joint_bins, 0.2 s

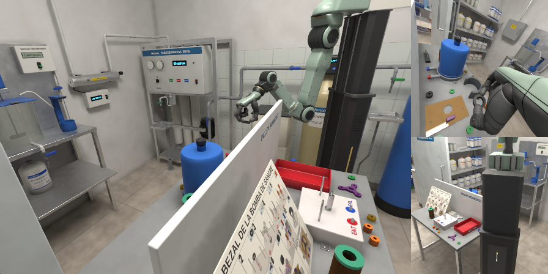R joints -20 3 134 6 -94 13, 503 208 231, 3 24 -97, 97 23 9, 14, tips 22 33 129, 24 78 131, 8 53 78, -14 50 69. Torso joints 705. Base. Camera 670 1204 576, 4 -92 -38, -100 -3 -5

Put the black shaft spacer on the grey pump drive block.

116 142 141 124 107 140 0 128 128 128 128 128 128 128 128 128 128 128 128 128 128 128 128
